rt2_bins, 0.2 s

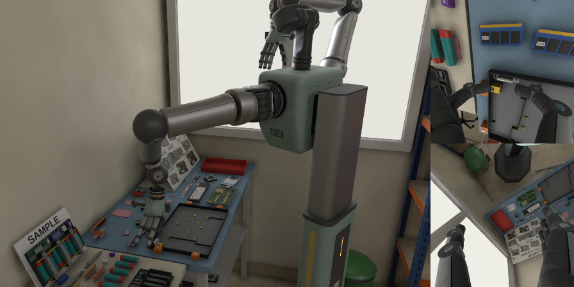R 293 -178 604, 0 0 -100, 0 100 0, 126, tips 0 -75 145, 23 74 147, 0 74 147, -23 74 147. L 319 484 33, -11 21 -97, 48 -85 -23, 36, tips 0 28 129, 23 -102 129, 0 -26 130, -23 -102 129. Base. Camera -615 1116 790, 66 -67 -34, -71 -70 0

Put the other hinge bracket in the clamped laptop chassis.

0 128 128 128 128 128 128 0 128 128 128 128 128 128 128 128 128 128 128 128 135 119 130 128 126 137 178 128 129 128 128 128 128 128 128 128 128 128 128 128 128 128
